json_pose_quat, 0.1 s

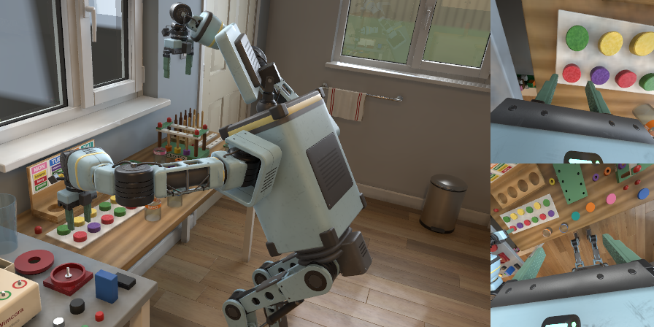R 501 26 483, 1 3 -100, -2 -100 -3, 110. L 505 496 69, 0 0 -100, -1 -100 0, 53. Base. Camera -514 1306 832, 44 -81 -39, -86 -51 9
{"right": {"position": [0.501, 0.026, 0.483], "rotation": [0.013, -1.000, 0.011, -0.003], "gripper": 0.110}, "left": {"position": [0.505, 0.496, 0.069], "rotation": [0.002, -1.000, 0.007, 0.001], "gripper": 0.053}, "base": [0.000, 0.000, 0.000]}

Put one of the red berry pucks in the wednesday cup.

{"left": {"position": [0.505, 0.496, 0.065]}}
